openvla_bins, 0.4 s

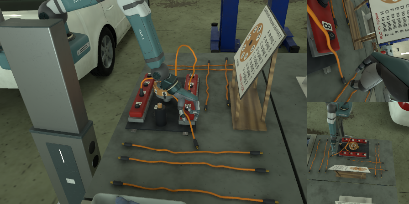R 155 69 1154, 9 99 12, 98 -11 14, 16, tips 15 25 124, 15 69 126, 6 43 75. Base. Camera 1660, -7 -83 -55

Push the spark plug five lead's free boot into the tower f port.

144 178 116 124 134 132 44 128 128 128 128 128 128 128 128 128 128 128 128
